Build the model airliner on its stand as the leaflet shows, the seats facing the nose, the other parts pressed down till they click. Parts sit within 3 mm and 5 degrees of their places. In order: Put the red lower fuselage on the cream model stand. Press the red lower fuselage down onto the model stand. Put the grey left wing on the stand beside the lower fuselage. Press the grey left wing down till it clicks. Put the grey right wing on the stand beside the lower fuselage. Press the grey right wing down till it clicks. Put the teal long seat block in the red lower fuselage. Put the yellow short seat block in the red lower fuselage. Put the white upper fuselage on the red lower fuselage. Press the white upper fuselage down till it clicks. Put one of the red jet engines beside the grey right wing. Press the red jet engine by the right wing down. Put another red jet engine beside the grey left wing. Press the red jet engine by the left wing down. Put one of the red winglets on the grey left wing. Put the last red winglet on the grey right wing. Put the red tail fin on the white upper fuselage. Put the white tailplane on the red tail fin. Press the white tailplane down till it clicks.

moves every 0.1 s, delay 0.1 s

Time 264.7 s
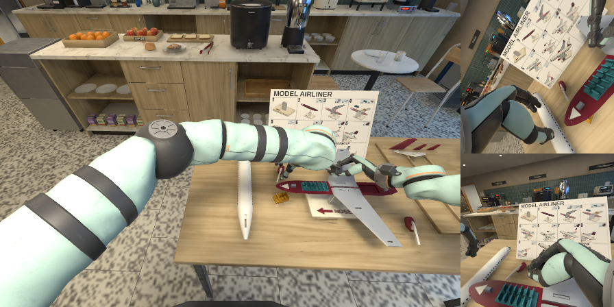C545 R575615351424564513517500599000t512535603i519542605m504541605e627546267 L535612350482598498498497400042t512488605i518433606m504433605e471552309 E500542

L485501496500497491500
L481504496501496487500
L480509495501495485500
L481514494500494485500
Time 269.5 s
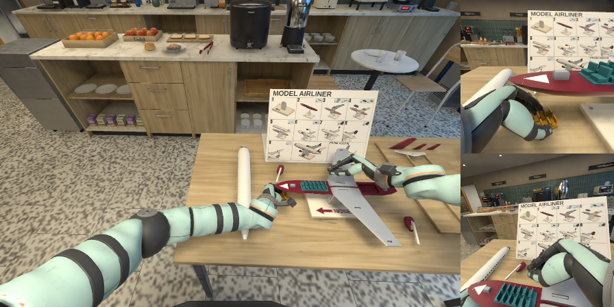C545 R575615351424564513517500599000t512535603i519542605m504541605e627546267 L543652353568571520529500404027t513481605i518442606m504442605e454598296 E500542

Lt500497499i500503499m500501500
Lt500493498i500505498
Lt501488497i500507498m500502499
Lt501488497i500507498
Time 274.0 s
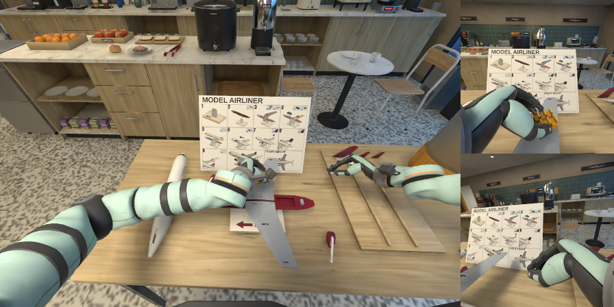C545 R575614351424564513517500599000t512535603i519542605m504541605e627546267 L522613347568571521529500404025t513480605i518443605m504442605e427593302 E500542

hold
hold
hold
L497498498
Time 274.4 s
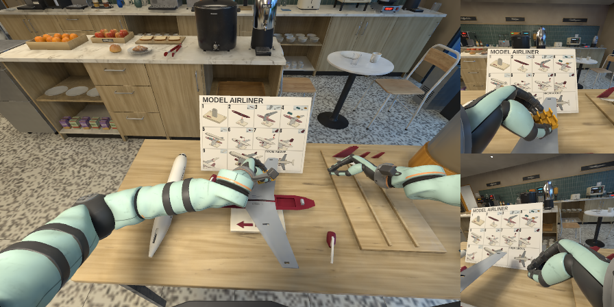C545 R575615351424564513517500599000t512535603i519542605m504541605e627546267 L523613347567571520529500404025t513480605i518443605m504442605e427593302 E500542

hold
hold
L504496496500502500500
L509493493500505500500
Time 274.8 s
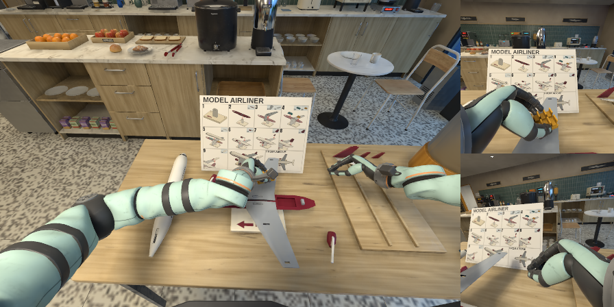C545 R575615352424564513517500599000t512535603i519542605m504541605e628546267 L523613347568571520529500404025t513480605i518443605m504442605e428593302 E500542

L515496488500508500500
L521502483500510500500
L524509481500511500500
L523514481500511500500e513500501
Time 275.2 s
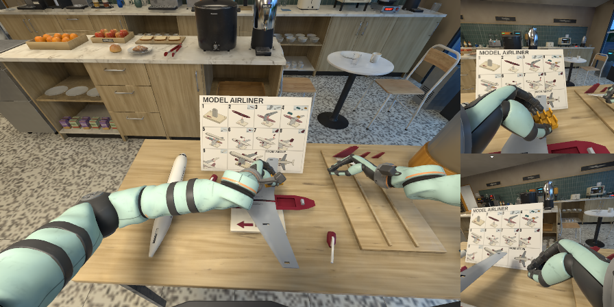C545 R575615351424564513517500599000t512535603i519542605m504541605e627546267 L530613342569571513518500402025t513480605i518443605m504442605e430592303 E500542

L519517484500510500500e510499501
L513517489500509500500
L507515493500507500500
L502512497500505500500
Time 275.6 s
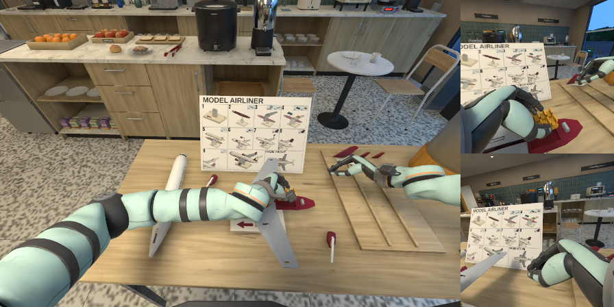C545 R575615352424564513517500599000t512535603i519542605m504541605e627546267 L539620335570571502503500400025t513480605i518443605m504442605e434593303 E500542

L500506498500503500500
hold
hold
hold
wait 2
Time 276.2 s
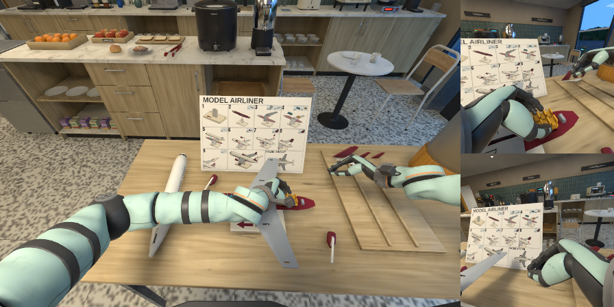C545 R575615352424564513517500599000t512535603i519542605m504541605e627546267 L540624334570572499498500400025t513480605i518443605m504442605e434593303 E500542

L500499499
hold
hold
L499497499503500502500
L498496498506500504500
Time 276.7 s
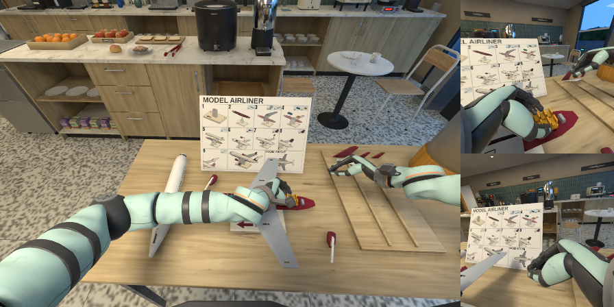C545 R575615352424564513517500599000t512535603i519542605m504541605e627546267 L540624335569573500498502400025t513480605i518443605m504442605e435593303 E500542

L498497497507500505500
L498498498507499505500
L498497498507499504500
L499498498506500504500e504498502
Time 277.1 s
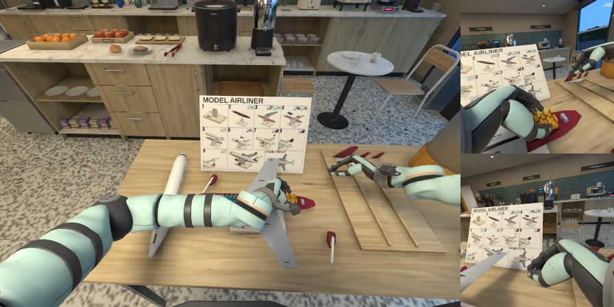C545 R575615352424564513517500599000t512535603i519542605m504541605e627546267 L539624334564577507498511401025t513480605i518443605m504442605e436594302 E500542

L499501498504500503500
L499502499
L499502498
L500501498
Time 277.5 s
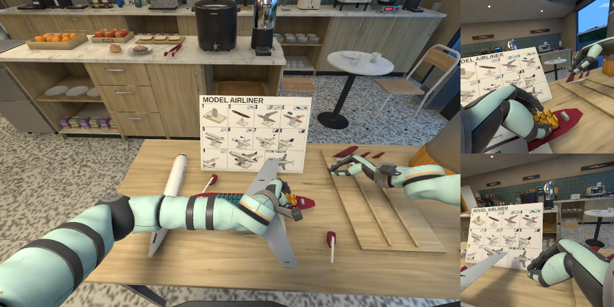C545 R575615351424564513517500599000t512535603i519542605m504541605e627546267 L539625334561578511498516401025t513480605i518443605m504442605e437594302 E500542

L501499497
L502499496499500499500
Ri499498499 L501500498496501498500
L499500500493501496500i499507498m500504498
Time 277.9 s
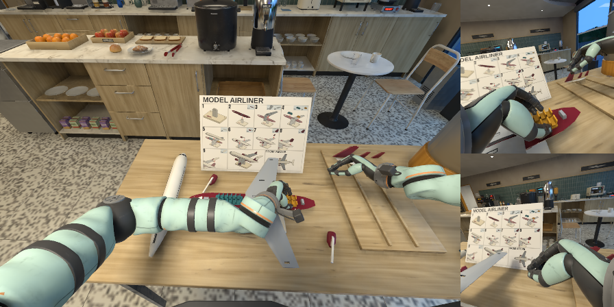C545 R575615351424564513517500599000t512535603i519542605m504541605e627546267 L540625333562578510498514401025t513480605i518443605m504442605e438594302 E500542

L498501501491500494500
L498502502490500494500
L498501501492500495500e495495503
L497500501494500496500
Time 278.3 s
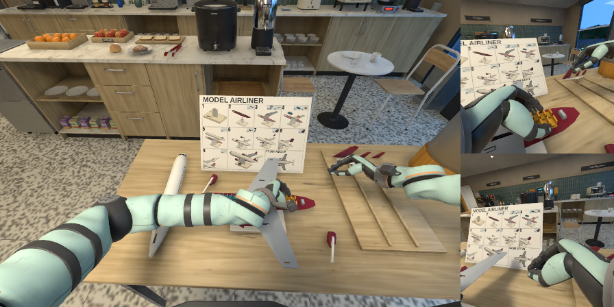C545 R575615351424564513517500599000t512535603i518542605m504541605e627546267 L540626334568573499498501400025t513480605i518443605m504442605e436594302 E500542

hold
L498499499501500500500
L498499499
hold
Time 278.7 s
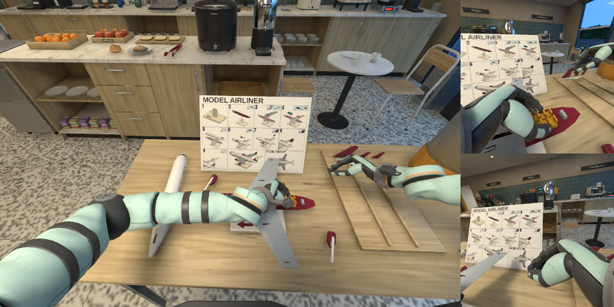C545 R575615351424564513517500599000t512535603i518542605m504541605e627546267 L539627334570572497498498400025t513480605i518443605m504442605e434593303 E500542

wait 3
Lt500495499i500504500m500502500
Lt499500500i500500501m499500500
Lt500501500i500499500m500499500
Lt500501500i500498499m500498500
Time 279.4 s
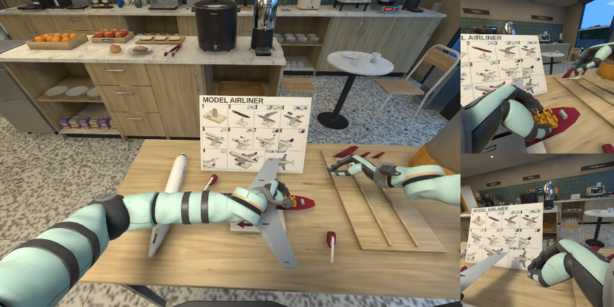C545 R575615352424564513517500599000t512535603i518542605m504541605e627546267 L539627334570572497498498400026t513481605i518442606m504442605e434593303 E500542

Lt501502500i500498499m500497500
Lt500502500i500497500m500496500
Lt500506499i500493500m500491500
Lt500505500m500490501
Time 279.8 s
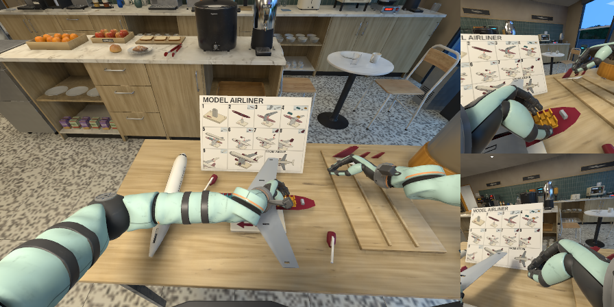C545 R575615352424564513517500599000t512535603i518542605m504541605e627546267 L539627335570572497498498400030t513483605i518440605m504440604e434593303 E500542

Lm500490501
Li500498500m499492501
L499497499m499500500
L498494499m500504500
